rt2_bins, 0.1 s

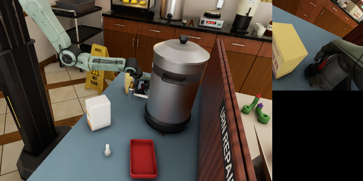R 644 231 47, 0 1 -100, 46 89 1, 53, tips 20 20 148, 31 92 150, 8 93 149, -13 49 74. Camera 902 -739 726, -24 79 -56, 94 34 7

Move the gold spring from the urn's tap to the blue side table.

0 128 128 128 128 128 128 132 128 128 128 128 128 128 128 127 129 128 128 129
